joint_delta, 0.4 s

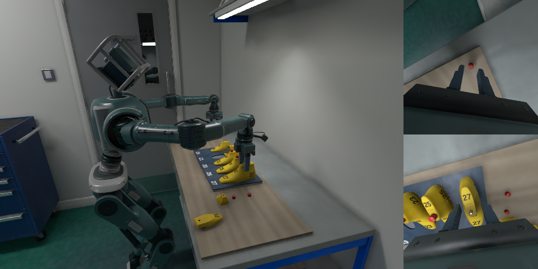R joints 101 52 -105 84 -83 85 -144, 520 -331 90, 0 0 -100, -10 -100 0, 45. L joints 85 27 -83 40 -96 89 -122, 631 303 55, 0 0 -100, 70 -71 0, 31. Torso joints 366. Base. Camera 69 -1115 579, 29 89 -35, 95 -32 -4

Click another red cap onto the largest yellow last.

R536513516500512547508500 L500500500501500500501500 B500500500
